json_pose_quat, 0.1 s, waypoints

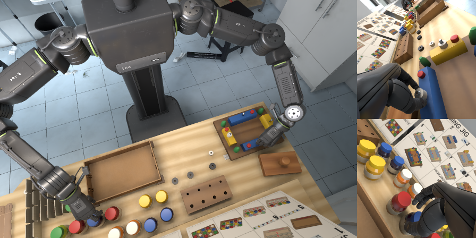R 540 -329 74, 0 1 -100, 96 28 1, 34, tips 12 16 104, 20 62 105, 5 63 105, -9 34 56, -18 33 50. L 513 398 31, 1 0 -100, -38 93 0, 7, tips 13 -25 104, 13 -52 106, 6 -38 52, -9 -36 47, -18 -35 42. Base. Camera 658 -36 845, -42 14 -90, 34 94 -1
{"right": {"position": [0.540, -0.329, 0.074], "rotation": [0.002, -0.598, -0.801, -0.004], "gripper": 0.034, "thumb": [0.012, 0.016, 0.104], "index": [0.020, 0.062, 0.105], "middle": [0.005, 0.063, 0.105], "ring": [-0.009, 0.034, 0.056], "little": [-0.018, 0.033, 0.050]}, "left": {"position": [0.513, 0.398, 0.031], "rotation": [0.003, -0.192, 0.981, -0.002], "gripper": 0.007, "thumb": [0.013, -0.025, 0.104], "index": [0.013, -0.052, 0.106], "middle": [0.006, -0.038, 0.052], "ring": [-0.009, -0.036, 0.047], "little": [-0.018, -0.035, 0.042]}, "base": [0.000, 0.000, 0.000]}

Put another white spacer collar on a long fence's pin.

{"right": {"rotation": [-0.001, -0.599, -0.801, 0.001], "gripper": 0.035, "thumb": [0.013, 0.016, 0.104], "index": [0.019, 0.062, 0.105], "middle": [0.005, 0.062, 0.105], "ring": [-0.009, 0.034, 0.054]}, "left": {"position": [0.513, 0.398, 0.026], "rotation": [0.004, -0.190, 0.982, -0.001], "gripper": 0.000, "thumb": [0.013, -0.038, 0.101], "index": [0.015, -0.039, 0.102], "ring": [-0.008, -0.035, 0.048], "little": [-0.018, -0.034, 0.043]}}
